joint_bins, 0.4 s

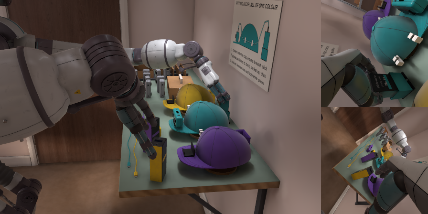R joints 113 80 -71 97 121 -71 -85, 695 -474 246, 43 1 -90, -1 100 0, 119, tips 21 -14 152, 30 130 154, 6 130 155. L joints 105 20 -60 50 89 -55 -84, 1059 83 128, 60 0 -80, -1 100 0, 51, tips 21 -21 153, 30 -92 154, 6 -93 155. Torso joints 403. Base. Camera 669 -1065 573, 9 92 -39, 100 -9 0

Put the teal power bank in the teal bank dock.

128 126 128 126 128 128 128 255 128 128 128 128 128 128 128 128 128 123 126 129 124 127 132 123 78 128 128 128 128 128 128 128 128 128 128 128 128 128
